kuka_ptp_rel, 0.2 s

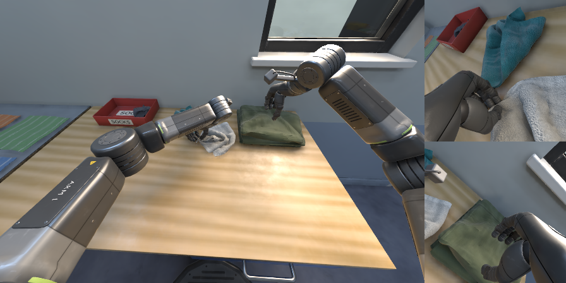R joints 89 40 -56 91 57 -86 37, 625 -214 967, 4 1 -100, 100 8 4, 52, tips 15 13 124, 21 80 125, 4 81 125, -12 81 122, -28 83 109. L joints 90 4 -82 60 44 -105 109, 638 66 815, 0 0 -100, -53 -85 0, 2, tips 16 -44 119, 20 -60 123, 4 -61 123, -12 -62 122, -28 -64 109. Torso joints 186. Base. Head 1 36. Camera 161 0 1271, 70 2 -71, 2 -100 0

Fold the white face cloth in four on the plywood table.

R: GRIP(52.2)
L: PTP_REL {A1 -0.11, A2 -0.19, A3 0.01, A4 0.06, A5 -0.07, A6 -0.13, A7 0.21}
L: GRIP(0.0)
L: SET_thumb({thumb_x 0.1, thumb_y -2.7, thumb_z 0.7})
L: SET_index({index_x -0.2, index_y 1.7, index_z 0.2})
L: SET_middle({middle_x 0.0, middle_y 1.0, middle_z 0.5})
L: SET_ring({ring_x 0.0, ring_y 1.8, ring_z 0.0})
L: SET_little({little_x 0.0, little_y 2.5, little_z 0.0})
